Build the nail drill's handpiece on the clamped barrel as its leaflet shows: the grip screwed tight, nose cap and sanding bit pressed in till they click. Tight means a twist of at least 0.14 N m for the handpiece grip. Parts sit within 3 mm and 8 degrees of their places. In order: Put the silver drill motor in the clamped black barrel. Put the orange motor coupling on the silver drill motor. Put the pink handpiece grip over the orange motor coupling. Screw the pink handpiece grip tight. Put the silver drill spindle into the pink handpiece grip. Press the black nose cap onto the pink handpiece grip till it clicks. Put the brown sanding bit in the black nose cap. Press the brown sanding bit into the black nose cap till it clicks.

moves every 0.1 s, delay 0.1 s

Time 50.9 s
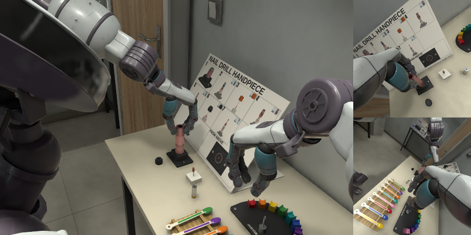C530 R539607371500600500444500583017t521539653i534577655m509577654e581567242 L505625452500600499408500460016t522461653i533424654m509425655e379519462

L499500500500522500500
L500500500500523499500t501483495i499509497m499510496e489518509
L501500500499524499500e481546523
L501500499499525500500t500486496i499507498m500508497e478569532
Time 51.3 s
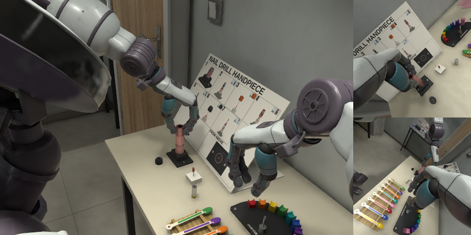C530 R539607371500600500444500583017t521539653i534577655m509577654e581567242 L505625452500600501401500489015t522460653i533424654m508426655e377519461

L501500499499526500500t500485495e484570529
L501500499499527500500
L501500499499528500500
L501500499499531500500
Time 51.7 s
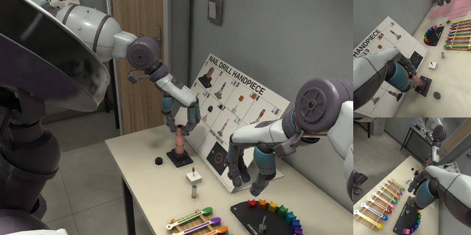C530 R539607371500600500444500583017t521539653i534577655m509577654e581567242 L505625453500600501404500528015t522461653i534425654m508426655e371544472

L500500500499534500500t501483495
L500500500499537501500
L501500499499541501500
L501500499499546501500
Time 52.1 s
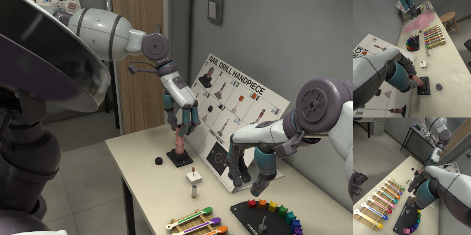C530 R539607371500600500444500583017t521539653i534577655m509577654e581567242 L505625453501600501429500570015t522461653i534425654m508426655e379550477

L501500499499551501500
L501500499499555501500t500484496
L501500499500557501500
L500500499500557501500
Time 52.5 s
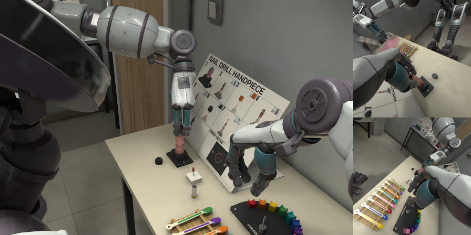C530 R539607371500600500444500583017t521539653i534577655m509577654e581567242 L505625453502600500496501600015t522461653i534425654m508426655e400548480

L500500499501557502500t499485496m500507497
L500500499501558502500t499487496i499505498m500506497e551486491
L500499499501558502500t499488496e544482488
L500499499501558501500i499504499m500505498
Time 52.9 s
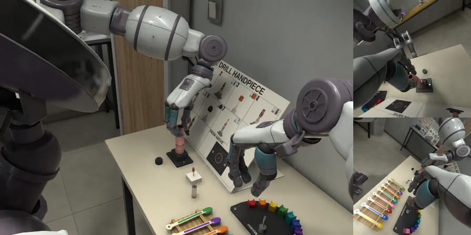C530 R539607371500600500444500583017t521539653i534577655m509577654e581567242 L505625453502600498573500568015t522461653i534425654m509426655e422544478

L500499499502548501500t499494499i500502500m500503499
L500499500502527501500t500499500i500501500m500501500
L499499500502510501500t500501500i500500499m500499500
hold
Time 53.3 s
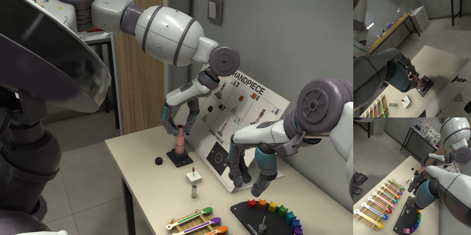C530 R539607371500600500444500583017t521539653i534577655m509577654e581567242 L505625452501600498600500509016t523462654i534424655m509425655e431540475

L500500500t499500500i500499500m500499500
Lt499500500i500498501m500499500
Lt499504500i500495501m500495500
Lt499507499i500492500m500489499
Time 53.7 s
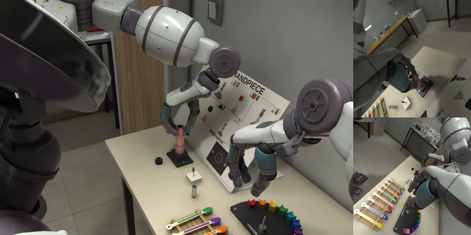C530 R539607371500600500444500583017t521539653i534577655m509577654e581567242 L505625452500600500600500507019t523463654i534423654m509424655e431540475

Li500494500m500491500
Lt499502500m500495500
L500500500500487500500
L501500500500464500500m500501500
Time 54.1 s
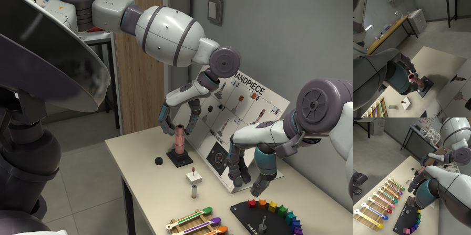C530 R539607371500600500444500583017t521539653i534577655m509577654e581567242 L505625452500600500600500507034t522470653i534416655m509415655e431540475

L501500501500448500500
L500500502500443500500
L499500501500442500500
L498500501500441499500
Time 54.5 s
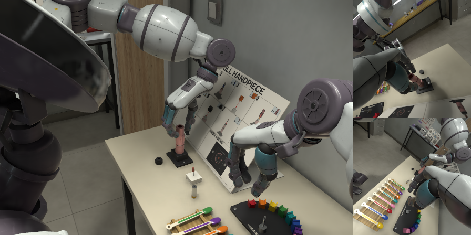C530 R539608371500600500444500583017t521539653i534577655m509577654e581567242 L506625452499600501574500568032t521469653i534416655m509416655e424542477

L498500500500441499500
L498499500499442499500e439508502
L499499500499443498500
L499499500500445498500
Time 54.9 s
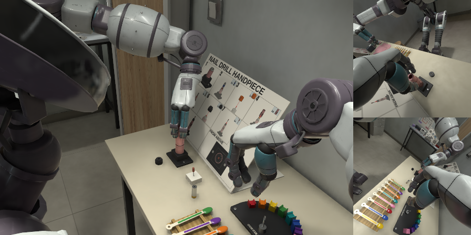C530 R539607371500600500444500583017t521539653i534577655m509577654e581567242 L505625453498600501495499600032t521469653i534416655m509416655e402545479

L499500499500449498500
L500499499500455498500
L500499499500459498500
L500499499500463498500e473486487
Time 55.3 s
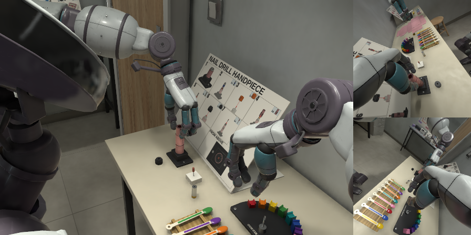C530 R539607371500600500444500583017t521539653i534577655m509577654e581567242 L505625453498600500428499569032t521469653i534416655m509416655e380547476

L499499499500468499500
L499499499501471499500
L500500499501472499500
L500499499501473499500
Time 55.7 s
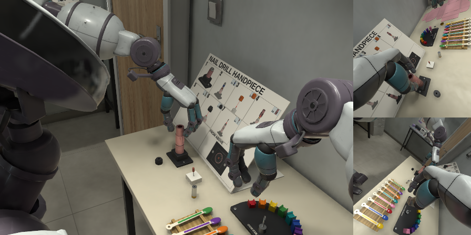C530 R539607371500600500444500583017t521539653i534577655m509577654e581567242 L505625453499600499403499526032t521469653i534416655m509416655e373537470

L500499499501476500500
L499499499501479500500e524445468
L499500499501480500500e515470481
L499500500501480500500e501499499
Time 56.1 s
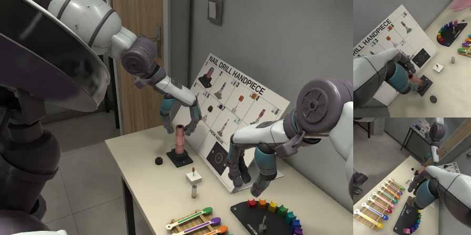C530 R539607371500600500444500583017t521539653i534577655m509577654e581567242 L505625452499600499401499489032t521469653i534416655m509416655e381513458

L500500501501480500500e494518513
L500500501501477500500e493530520
L501500499501469500500e501537525
L501500499501461500500e517526522
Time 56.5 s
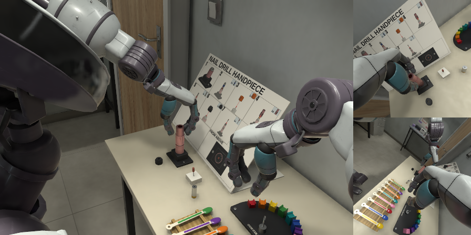C530 R539607371500600500444500583017t521539653i534577655m509577654e581567242 L504625452500600499409499459032t521469653i534416655m509416655e380518461

L501500500501457501500
L501500500501454501500
L501500498502452501500
L501500499502448502500
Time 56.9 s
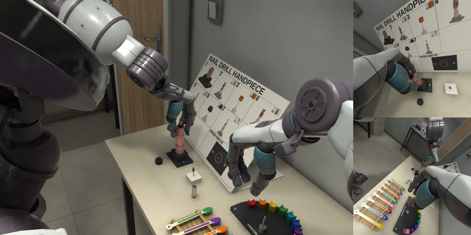C530 R539607371500600500444500583017t521539653i534577655m509577654e581567242 L505625453501600499451499413032t521469653i534416655m509416655e394519465

L501500500501444502500
L501500499501444502500e563495490
L501500499501446502500t500498500i500502500m500502500e551508498
L501501500500447502500t500494500i500505500m500505500e540519507
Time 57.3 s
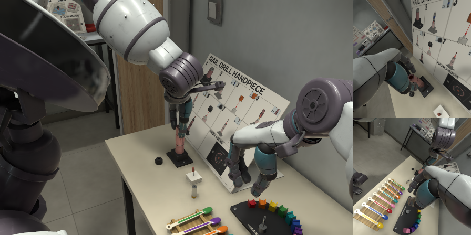C530 R539607371500600500444500583017t521539653i534577655m509577654e581567242 L505625452502600500530499405032t521469653i534416655m509416655e421510459

L501501500500447502500m500506500e532520508
L500501499499465502500t500495500i500505500m500506500
Lt500500499i500505500m500506500
L499500499499500501500t500497499i499501500m500501499
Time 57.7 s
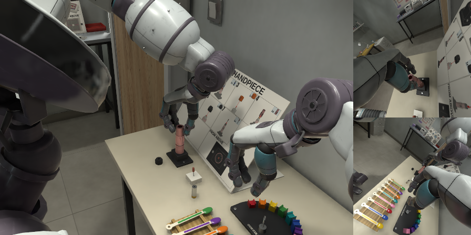C530 R539608371500600500444500583017t521539653i534577655m509577654e581567242 L506625453501600501584499446022t521464654i534421655m509422655e434517461

L499500499499503501500t501487496i499505498m500505497
L500500500499503501500t502480494i499507497m500507496
L500501500500505500500t501484496i499505498m500505498
L499500500500521500500t502482495i499506498m500506497
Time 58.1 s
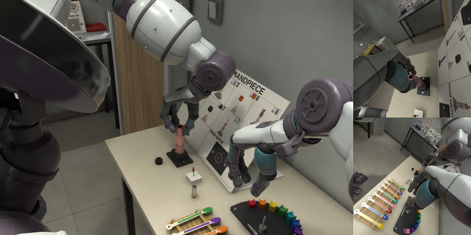C530 R539607371500600500444500583017t521539653i534577655m509577654e581567242 L506625452500600500583500444016t522461652i533425654m509425653e434517461

L498500500499542500500t502479493i499507497m499508496
L498501500499554500500t502476492i499510497m499510496e460504511
L498501500499557499500t502473490i498511496m499511495
L498501500499558499500t502470489i498513496m500512495
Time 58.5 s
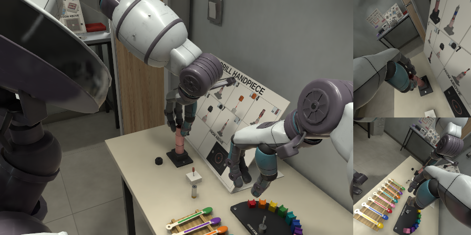C530 R539607371500600500444500583017t521539653i534577655m509577654e581567242 L505625452499600499543500410015t522460652i534425653m508425653e425517463

L498501500499558499500
L498501500499554498500
L499501500499549498500t502471489
L500502500499545499500t502473490i497512496
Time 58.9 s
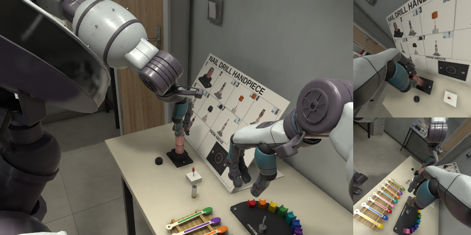C530 R539607371500600500444500583017t521539653i534577655m509577654e581567242 L505625452499600500462500408014t522459652i534425654m509425653e397526470

L500502500498541499500t501474490m499511495
L500501499498538499500t501475491i497511496
L500502499498537498500t501476491i498511496m500510496e464539504
L500502500498534499500
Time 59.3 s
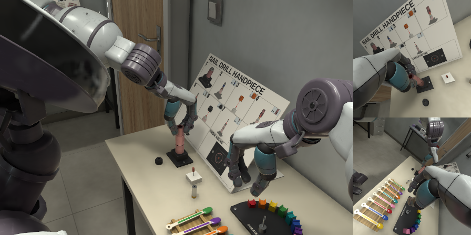C530 R539607371500600500444500583017t521539653i534577655m509577654e581567242 L505625452499600501415499447014t522459652i533424654m508425653e376541473

L500501500498532499500t502475491
L501501499498531499500
L501501499498531500500
L501501499498531500500
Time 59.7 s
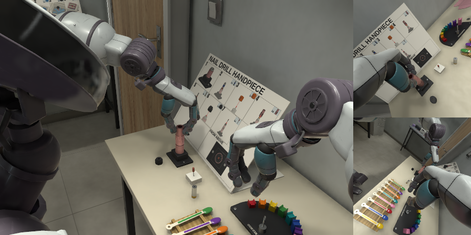C530 R539607371500600500444500583017t521539653i534577655m509577654e581567242 L504625453500600501400500494014t522459652i534425654m509425653e368551473

L501501499498531500500
L501501499498531500500
L501501499499533500500
L501501498499535500500
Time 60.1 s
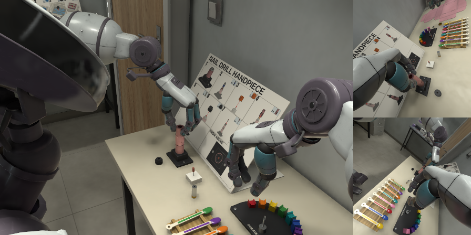C530 R539607371500600500444500583017t521539653i534577655m509577654e581567242 L504625453500600501408500539014t522459653i534425654m509425653e371554475

L501501498499536501500
L501501499499541501500
L501501499499546501500
L501501499499550502500
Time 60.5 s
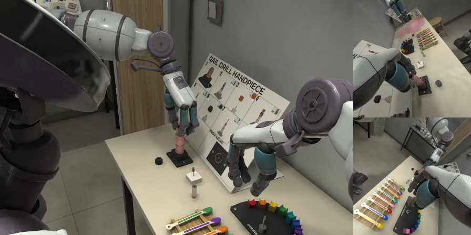C530 R539607371500600500444500583017t521539653i534577655m509577654e581567242 L505625453501600501443500582014t522459653i534425654m509424653e383553478

L501501499499554502500
L501501498499557502500
L501500498500557502500
L501500498500557501500
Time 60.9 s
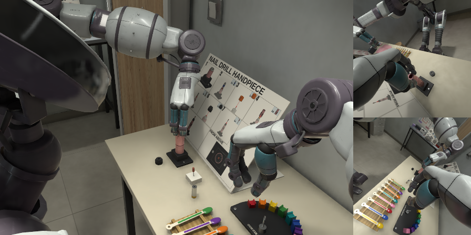C530 R539607371500600500444500583017t521539653i534577655m509577654e581567242 L505625453501600500518500598014t522459653i534425654m509425653e406549480

L500500498500558501500e549486491
L500500499501558502500
L500500499501557502500
L500500499501547501500t501486496i499506498m500506498
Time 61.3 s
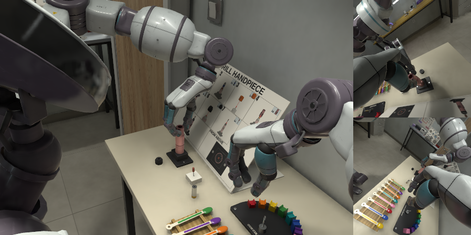C530 R539608371500600500444500583017t521539653i534577655m509577654e581567242 L506625453501600499586499550014t522459653i534425654m509424654e426544478

L499500499501527501500t500499500i500501500m500501500
L499500500501510501500t500501500i500499500m500499500
hold
Lt500500499i500499500m500499500
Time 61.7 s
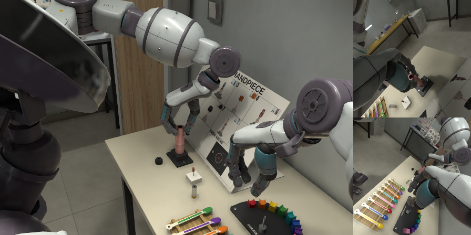C530 R539607371500600500444500583017t521539653i534577655m509577654e581567242 L505625452500600499600500507017t522461653i534424654m509424654e431543476

Li500499500m500499500
Lt500503500i500495500m500495500
Lt500507500i500493500m500492500
Lt499508500
Lt500504501i500497501m500497501
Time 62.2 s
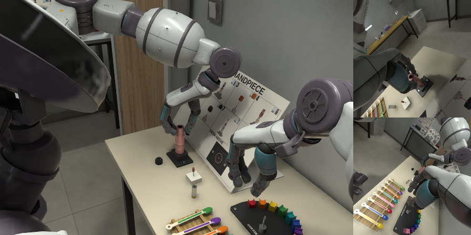C530 R539607371500600500444500583017t521539653i534577655m509577654e581567242 L505625452500600500600500507025t522465653i534419654m509419654e431543476

L500500500500490500500
L500500500500467500500
L500501501501449500500t500499500
L500500501500443500500
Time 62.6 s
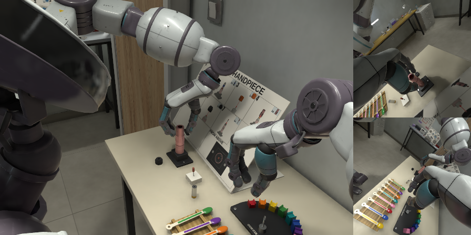C530 R539607371500600500444500583017t521539653i534577655m509577654e581567242 L505625452500600500596500529033t521469654i534416655m509415655e429543476

L499500501500442499500
L499499501500441499500
L498499500499441499500
L499499500499442499500
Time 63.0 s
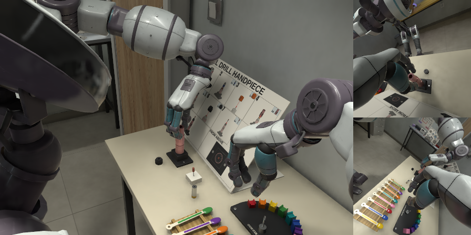C530 R539607371500600500444500583017t521539653i534577655m509577654e581567242 L505626453499600501540499592032t521468653i534416655m509416655e414546479

L499500500500444499500
L499500500500446499500
L499499499500450498500
L499499499500456498500
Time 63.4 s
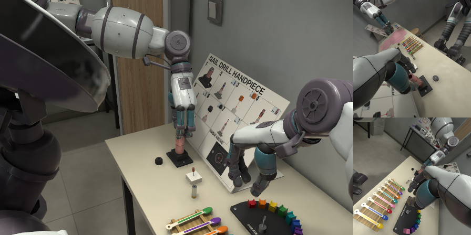C530 R539607371500600500444500583017t521539653i534577655m509577654e581567242 L505626453498600501458498591032t521468653i534416655m509416655e390549479

L499499499500460498500
L500499499500463498500
L500499499501467498500
L500499499501470499500
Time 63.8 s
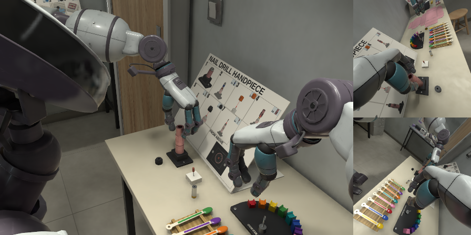C530 R539607371500600500444500583017t521539653i534577655m509577654e581567242 L505626453499600499413499549032t521468653i534416655m509416655e374551475

L500499499501471499500
L500499499501472499500e497469487
L500499499501472500500
L500499499501472500500e504481493
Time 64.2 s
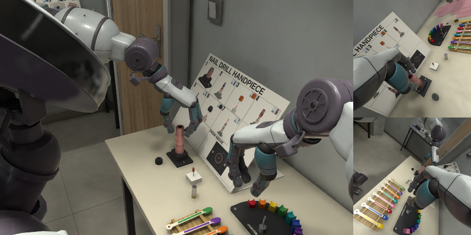C530 R539607371500600500444500583017t521539653i534577655m509577654e581567242 L505626452500600499400500507032t521468653i534416655m509416655e370542471

L500500499502473500500e502507504
L500501500502473500500e505516509
L500500501501468500500e513517511
L501500500501463500500e523512512
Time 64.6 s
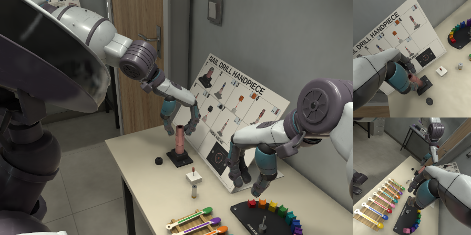C530 R539607371500600500444500583017t521539653i534577655m509577654e581567242 L505625452499600499406499466032t521468653i534416655m509416655e372541471

L501499499502459500500
L501499499502457501500e552466498
L502498499502455501500
L501500500502451501500
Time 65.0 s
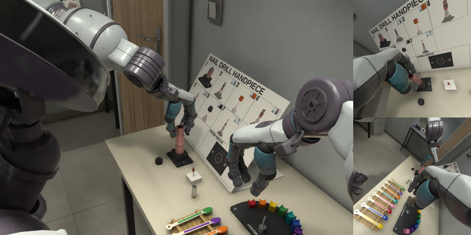C530 R539607371500600500444500583017t521539653i534577655m509577654e581567242 L504625452500600498441499419032t521468653i534416655m509416655e386537474

L501500501502447502500
L502499501502444502500
L502498500502442502500
L501499500502443502500t500496500i500504500m500504500e556491488
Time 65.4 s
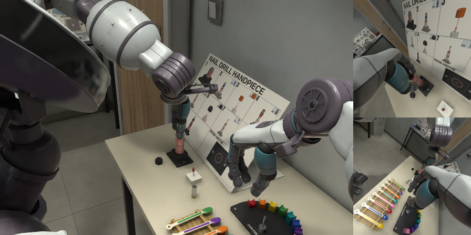C530 R539607371500600500444500583017t521539653i534577655m509577654e581567242 L505626452502600499516498401032t521468653i534416655m509416655e414523468

L501499500501445502500t500495500i500506500m500506500
L501500500500454502500t500495500i500506500e534493488
L501500500500475502500t500495500i500506500m500506500
L501499500500494502500t500499500i500505500m500505500
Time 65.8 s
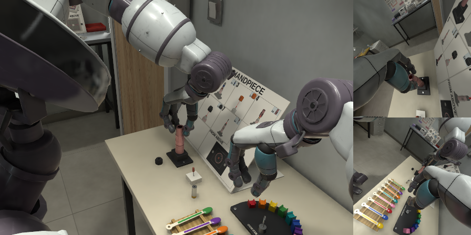C530 R539608371500600500444500583017t521539653i534577655m509577654e581567242 L505626452501600500581499442023t522464653i534421655m509421655e432519464

L499499500500502501500t500494499i499504499m500503499
L499499500500503500500t501484495i498507497m499507496
L500500500500503500500t502474491i498511496m499511495
L500500500500510501500m499509495
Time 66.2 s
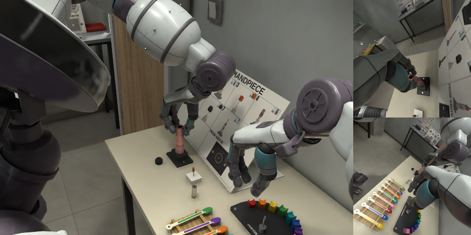C530 R539607371500600500444500583017t521539653i534577655m509577654e581567242 L505625452500600500584500445017t522462653i533425654m509425654e433519463

L499499500500530500500t503475491i498511496m500510496
L498499500499549499500t502476491
L498500500499556499500
L498500500500557499500m499509496e445512514
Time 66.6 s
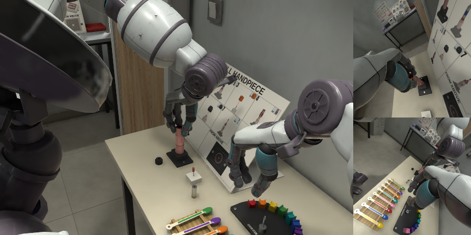C530 R540608371500600500444500583017t521539653i534577655m509577654e581567242 L506626452500600499554500416014t522460653i533425654m509425654e427518464

L498500499499558499500t501477492
L498500499499556499500
L498500500499552498500
L498500499499548498500
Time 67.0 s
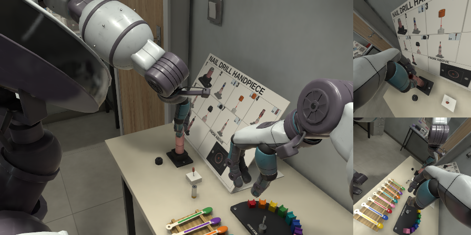C530 R539607371500600500444500583017t521539653i534577655m509577654e581567242 L505625452498600500473499404014t523460652i533425654m508426653e402525470

L499500499499543499500
L499500499499540499500
L499500500498538499500e457541504
L499500500498536498500
